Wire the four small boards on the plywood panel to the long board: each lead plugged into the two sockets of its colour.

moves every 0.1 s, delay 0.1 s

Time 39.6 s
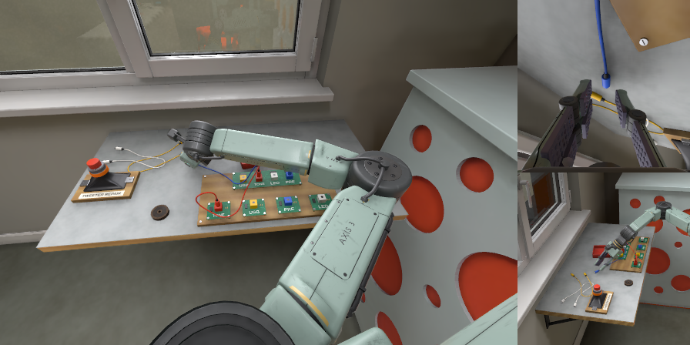C546 R445621383463574557450536421026e551575314

R497514504
R498509503500499500500
R499504501
R500503500
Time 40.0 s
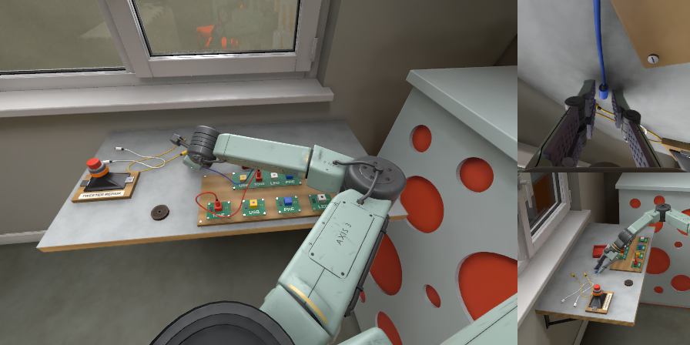C546 R444626385461573556453536419020e551578315

hold
R500503501500500500480
hold
hold
hold
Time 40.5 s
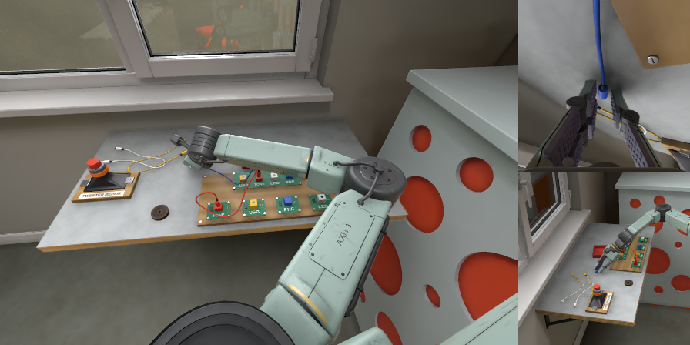C546 R444626385461573556453536419015e551579315

hold
hold
hold
hold
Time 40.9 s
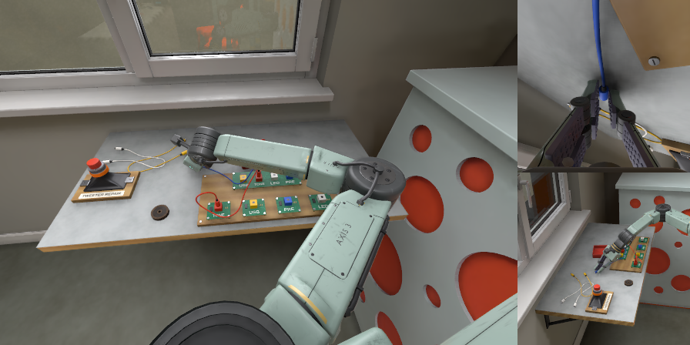C546 R444626385461573556453536419011e551579315

hold
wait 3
R502493499
R505483497498500499500
R512468494495501495500
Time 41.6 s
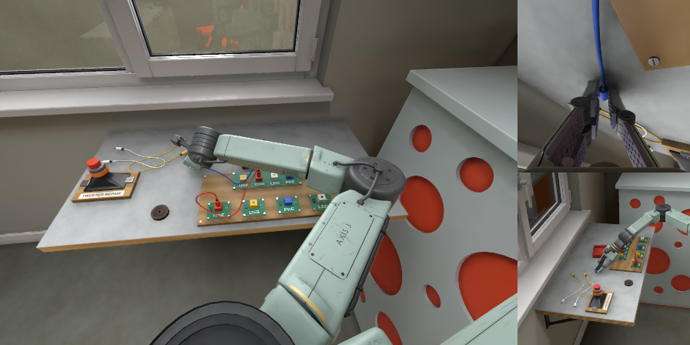C546 R444626385461573556453536419011e551578314

R518458491491502490500
R525454486488503486500
R529456483487503484500
R533461481487503484500
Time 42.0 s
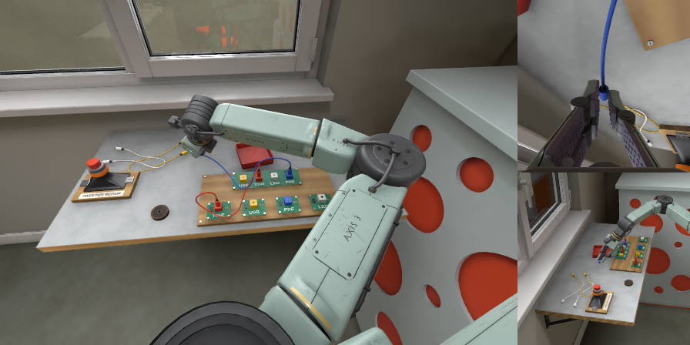C546 R451610381472583548455533417010e550562313

R535465480486503484500
R538469478485504482500e492477497
R540474477485504481500e492486500
R542480476485504481500e493484498
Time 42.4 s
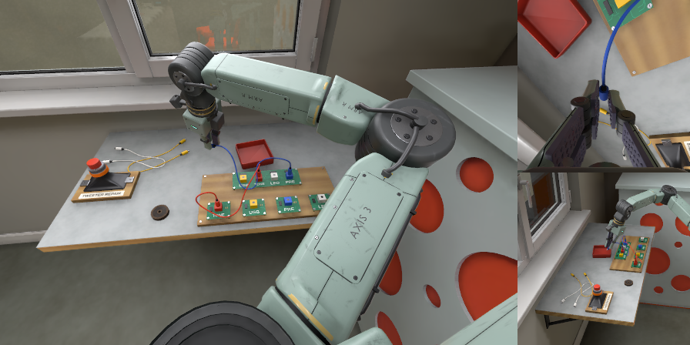C546 R466595373495595531458526413010e548548310

R543485476485504481500
R545491475484504480500
R545498475484504479500
R545504475484504479500
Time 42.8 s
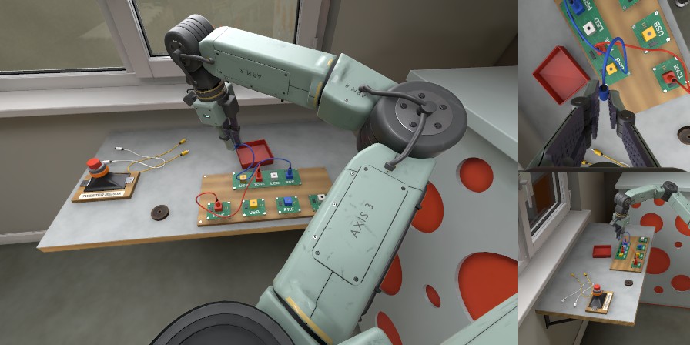C546 R484588362522597510460519410010e546541308

R544510476484504479500
R542518477485504479500e494491499
R539524479485504479500e489486499
R534529481486503480500e485488504
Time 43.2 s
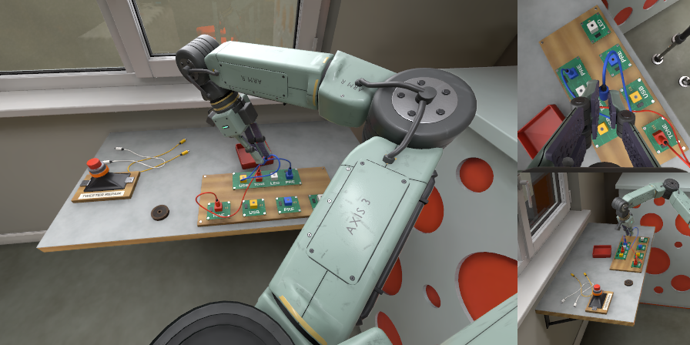C546 R502593352549586488459511409010e545537306

R529533483487503481500e483495509
R521532488490503485500e483502514
R514528492492502488500e485507515
R507520496496501493500e491507511
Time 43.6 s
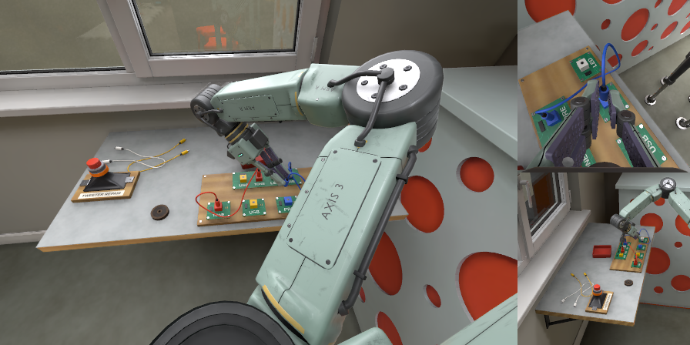C546 R514605345569566471457505410010e538534310

R502513498498500497500
R500506499
R500502500
hold
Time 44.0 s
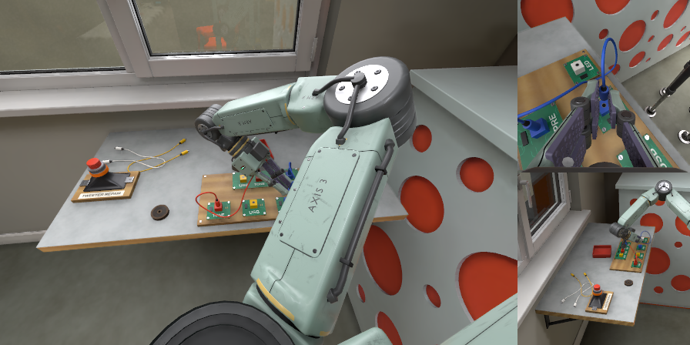C546 R516612344573560467456504410010e535537313

hold
R500505501499499500500
R499509502
R499511501499499500500
R500509500
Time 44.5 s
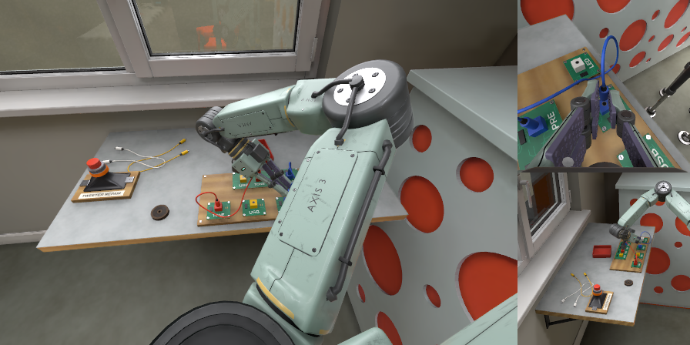C546 R516614345573560467457503410010e535538314

R500507500
R500506500
R500506500
R500508500
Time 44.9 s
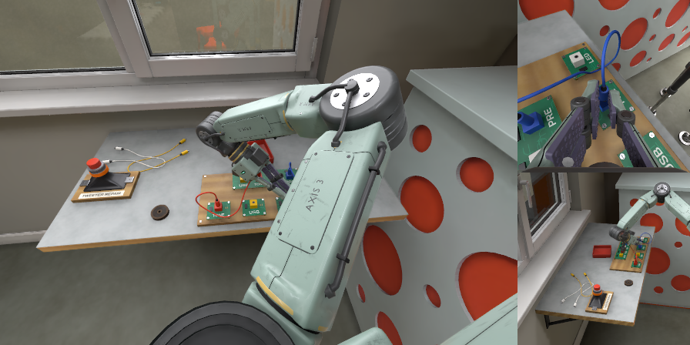C546 R516616345574559467457503410010e535540316

R500508501
R501509501
R501508500
R501510500
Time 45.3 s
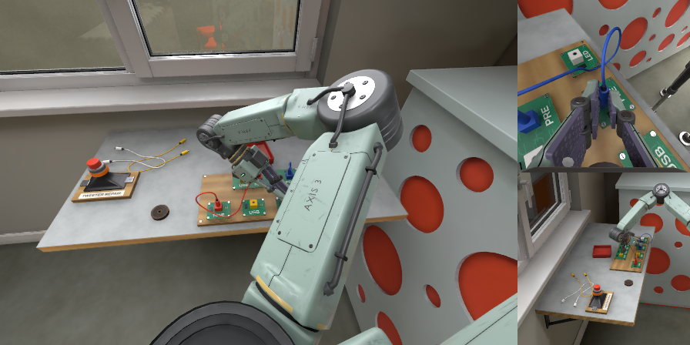C546 R516618345574559467457503410010e535541317

R501511500
hold
hold
R501508501
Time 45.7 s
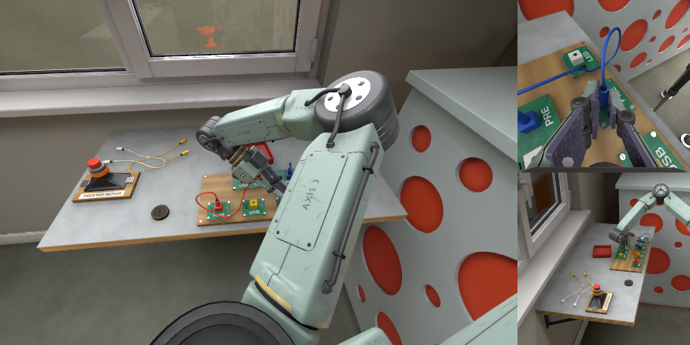C546 R516619345575557467457503410010e534542318

R501505501
R501502500
R500499500
hold
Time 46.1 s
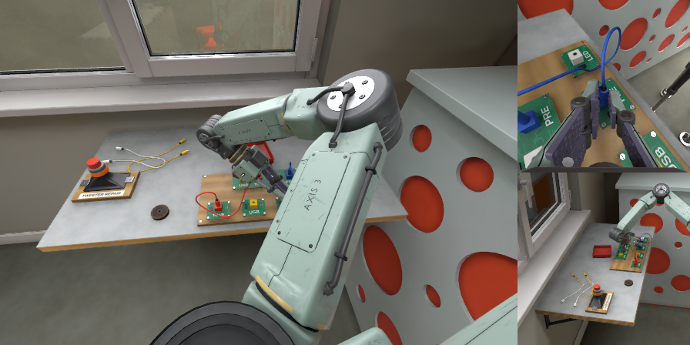C546 R516618345574559467457503410010e535541316

R500499501
hold
hold
R500500501500500500513
R500501501
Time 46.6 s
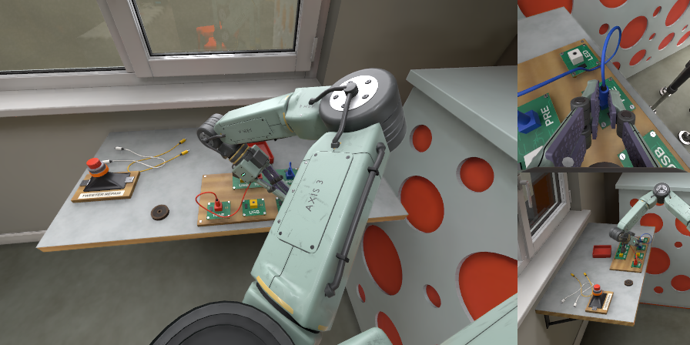C546 R516618345573560467457502410010e535541316

hold
hold
hold
hold
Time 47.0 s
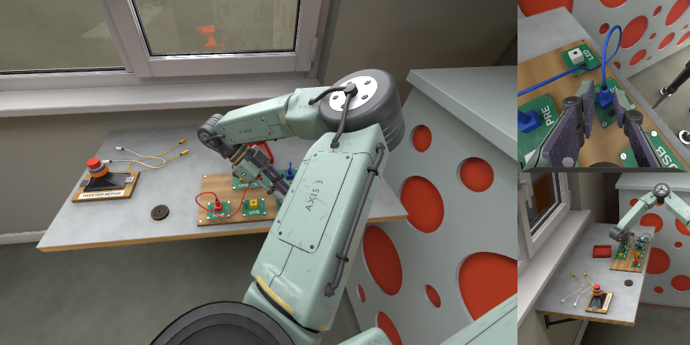C546 R516618345573560467457503410024e535541316

hold
R496493501
R490483504
R481470509500498502500e485481498
R474462513501495504506e479473495
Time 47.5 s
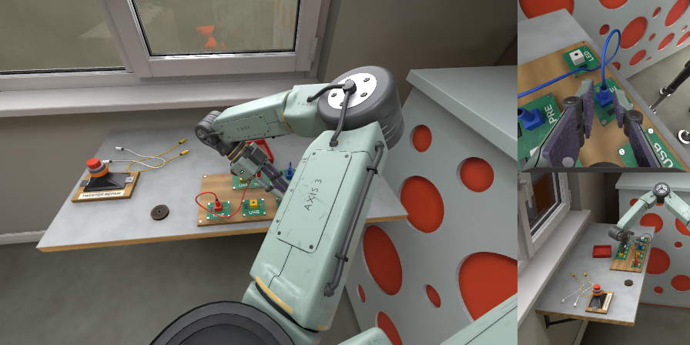C546 R514615346573560467457503410024e534540316

R467462517502491508500e481476495
R462468521502487511500e487487498
R457475524503484513500e488494502
R455481525503483512500
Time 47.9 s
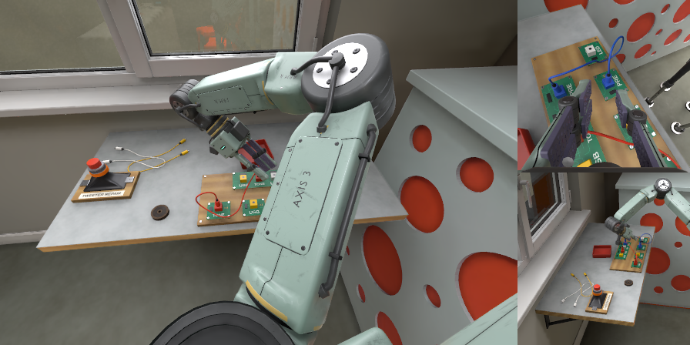C546 R500600353570568478469500405030e526531314

R454486525504482511500
R452491527505481510500
R453496527505481509500
R453500527505481509500
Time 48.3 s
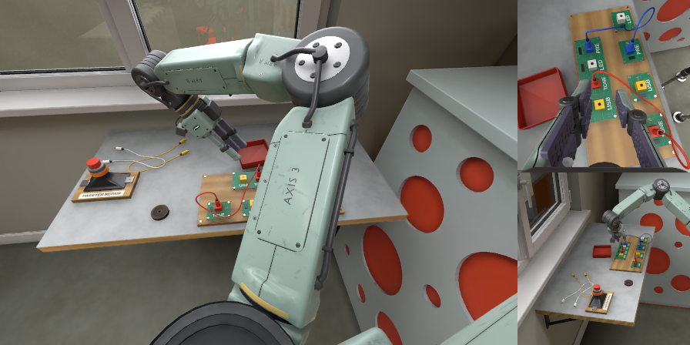C546 R481593363560580499494503400030e520530317

R452504527506480508500e486519516
R452508527508480506500e485522517
R454513527508480505500
R454516527509480504500
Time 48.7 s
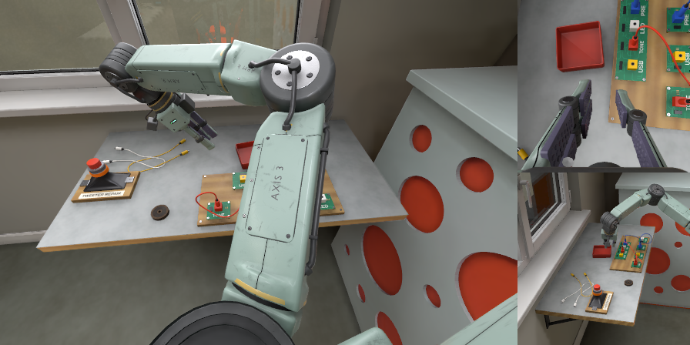C546 R461594374549585521522511403030e512536323

R456520526509480503500
R457525525510479502500e488526514
R461530524511479501500e491530514
R466532521511481501500
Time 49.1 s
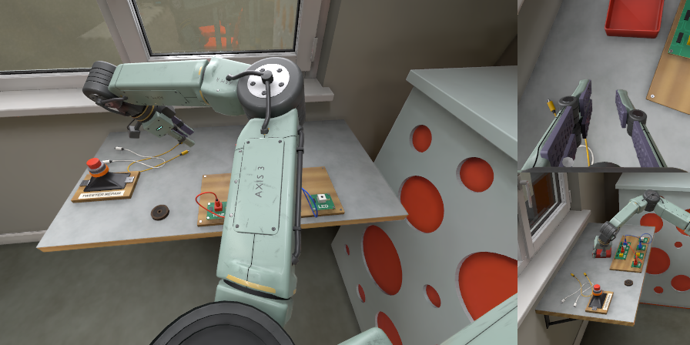C546 R442602386536583543548524415030e504543328

R474530517510484500500
R482526512508487499500
R491520507506491499500
R497514504503495500500
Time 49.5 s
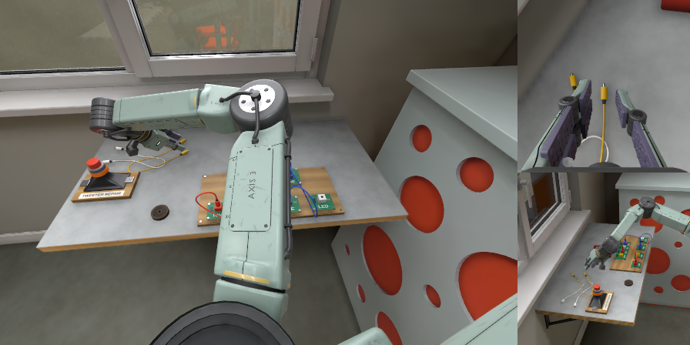C546 R430614393524575561566534433030e501551331

R500507502
hold
R500501500
hold
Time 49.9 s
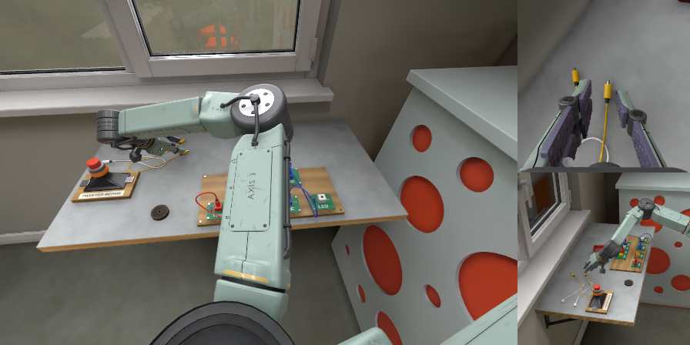C546 R429617394521574564569536437030e501553332

R500502500500501500500
R501508504501504500500
R501514507501508500492
R502518508500508500500
R502518507500505500490
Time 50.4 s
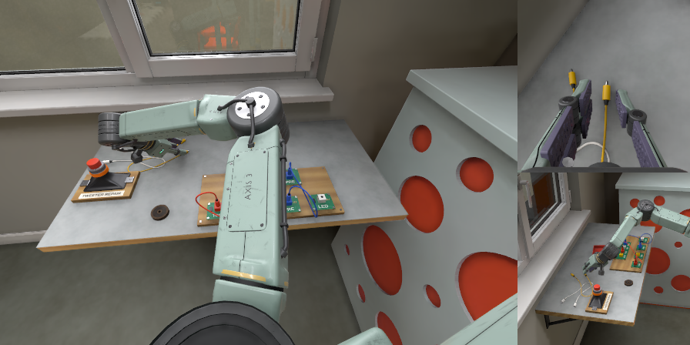C546 R429621395524573563565536433029e499555333

R502514505500502500500
R501508504
hold
R501504501
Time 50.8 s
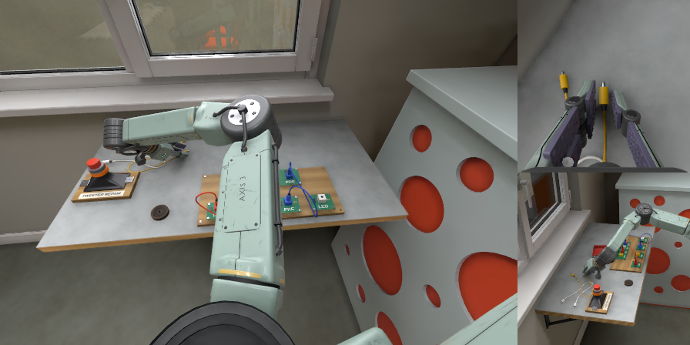C546 R430626398528573562562536430019e496559334

R501504501500500500480
hold
hold
hold
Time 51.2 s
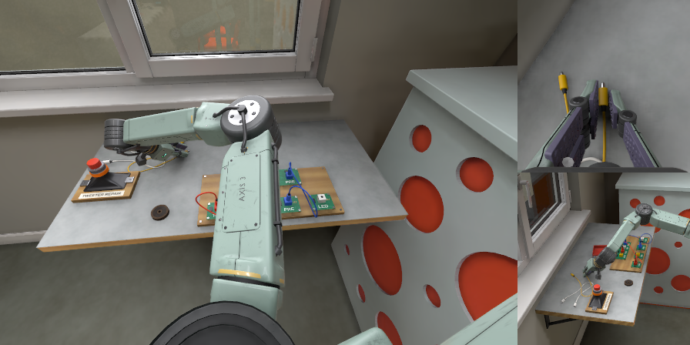C546 R430626398528573562562536430011e496559334

hold
hold
hold
hold
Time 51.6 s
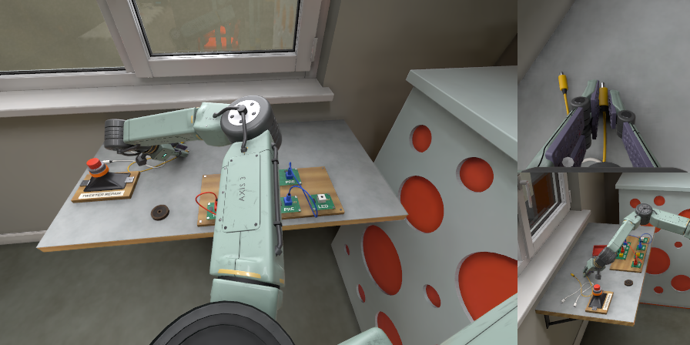C546 R430626398528573562562536430010e496559334

hold
hold
R501493499500500501500
R504482497500501503500
R510468494502505509500
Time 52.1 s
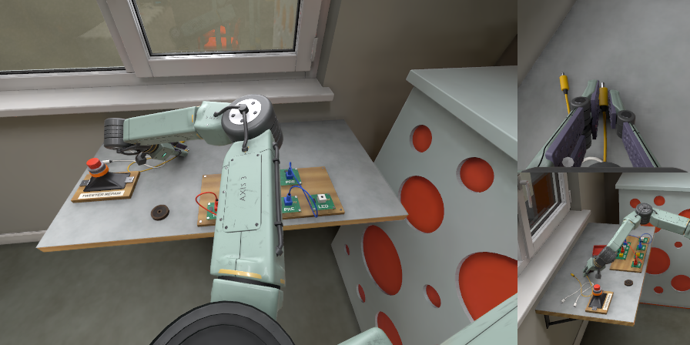C546 R430624398527573562561537430010e497558333

R516458490503508515500
R522456486503510519500
R526458484503512521500e548487485
R529461482503513523500e552492482
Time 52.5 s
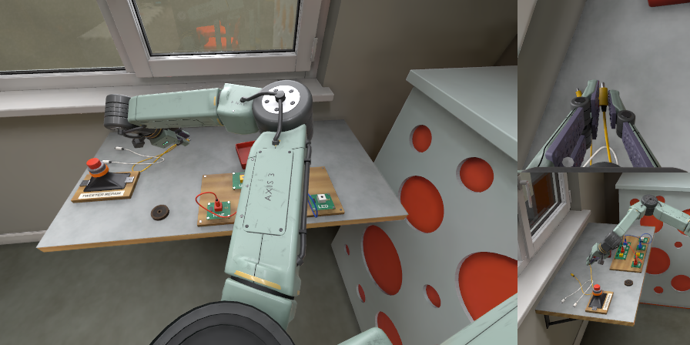C546 R438608393518576563543552426010e510550330

R531465481502514523500e552496479
R532472481501514524500
R533476480500514525500
R534482479499514525500
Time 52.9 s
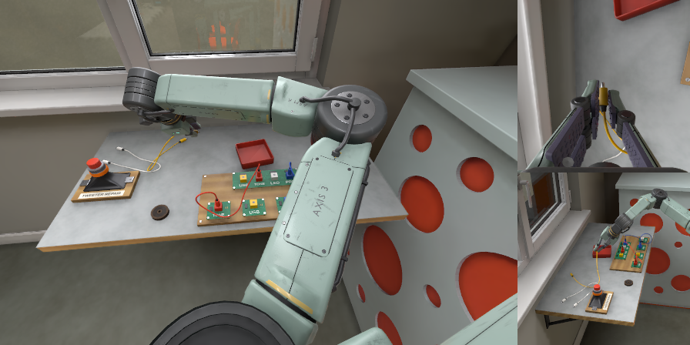C546 R451594385503578563507563422010e532548321

R535486478499515525500
R535493478498515525500
R535499478497515526500
R534505479496514526500
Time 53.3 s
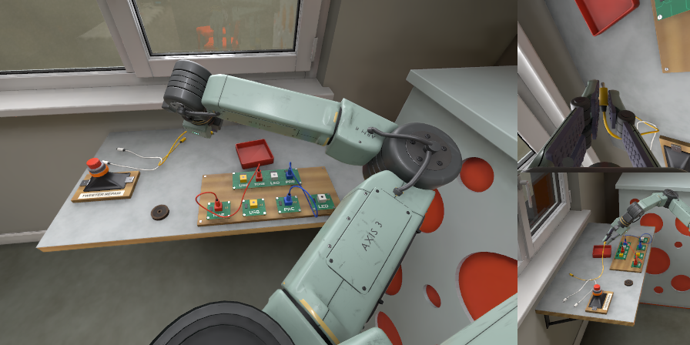C546 R466589376488577563468557424010e554556308

R533511479495514526500
R533517480494514526500
R530523481494513525500
R527529484493513524500
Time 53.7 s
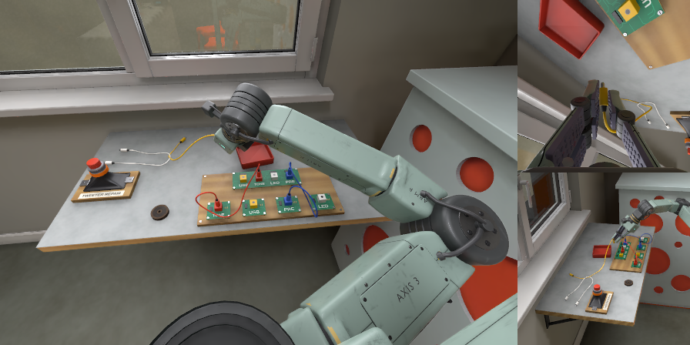C546 R479594367472574561436533431010e571575291

R523532486493512523500
R517530490494510519500
R511526493495507514500
R507520496496504509500
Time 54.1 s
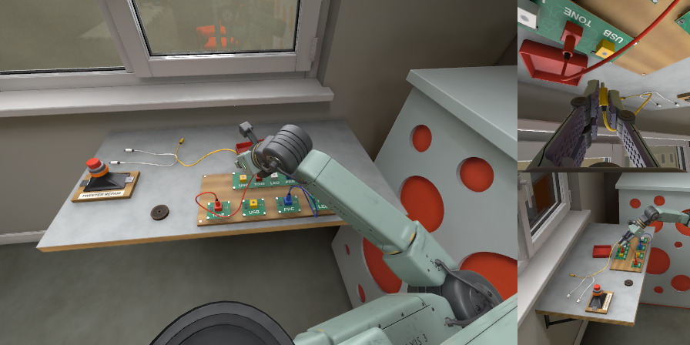C546 R488607362459568561419505441010e577598272

R503514498498502505500
R501507499
hold
hold
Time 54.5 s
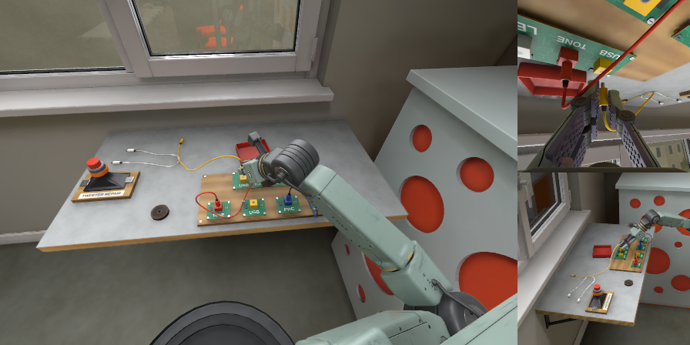C546 R490612361456567560418497443010e576606266

hold
R500501500
R500504500500501502500
R501508499501503504500
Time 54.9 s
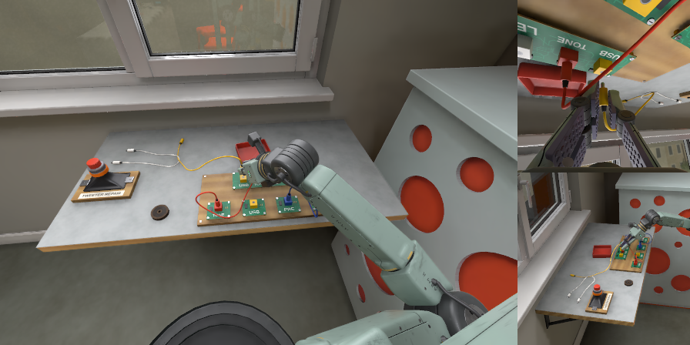C546 R490612361457567560418497443010e576606266

R501509499
R500508500
R500507500500500501500
R500506500
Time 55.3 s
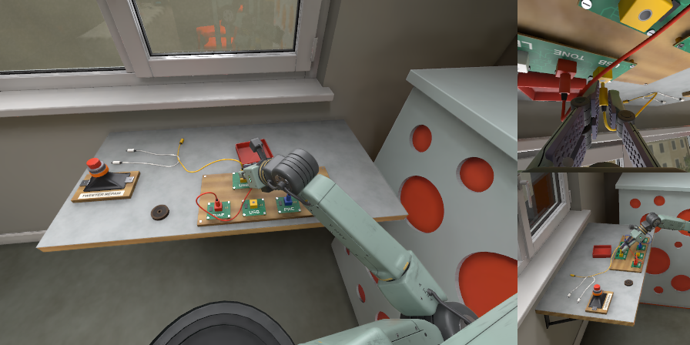C546 R490616361456565562417495445010e575611263

R500505500500500500500
R500507500
R500508500
R500509500
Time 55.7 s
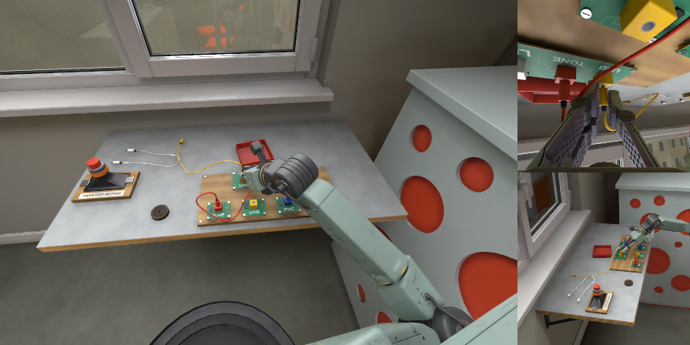C546 R490617361455564562417495445010e575613262

R500508500
R500509500
hold
R500509500
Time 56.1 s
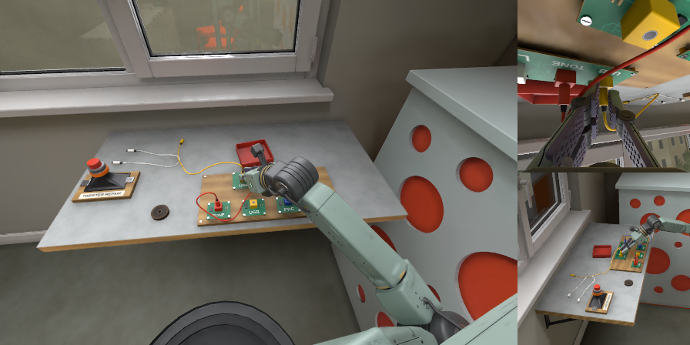C546 R490618361455563563417495445010e574614261

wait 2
R500507500
R500504500
R500501500
R500499500
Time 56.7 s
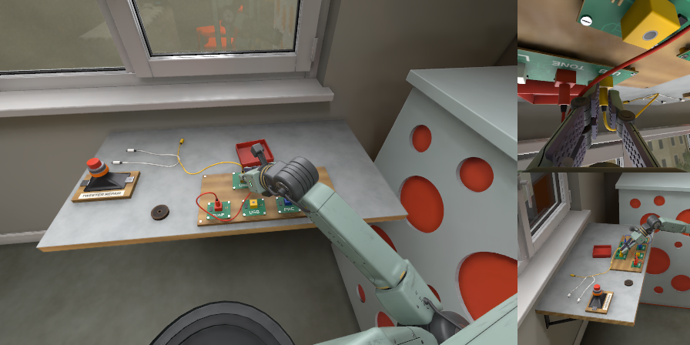C546 R490618361455563563417495445010e574614261

hold
R500499500
hold
hold
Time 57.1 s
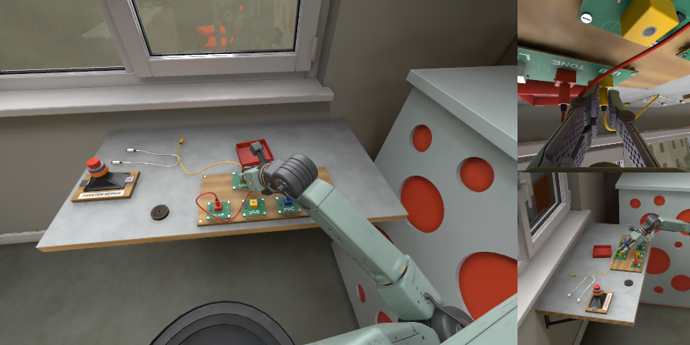C546 R490618361456565562416495445010e575613262

R500500500500500500513
R500501500
hold
hold
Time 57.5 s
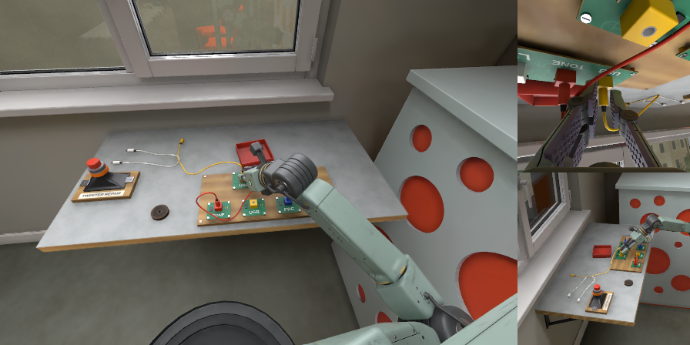C546 R490618361456565562416495445019e575613262

hold
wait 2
R502493497
R503483494
R500469494501498499500
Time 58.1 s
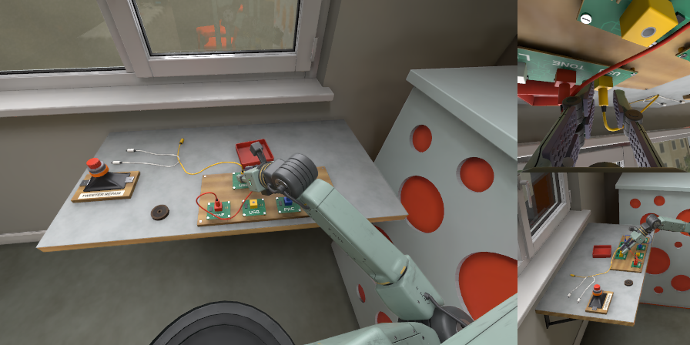C546 R490617360455565562416495445023e575612262

R491460497501496498506
R475462505501493495500
R461469514502490494500
R452478519503488493500
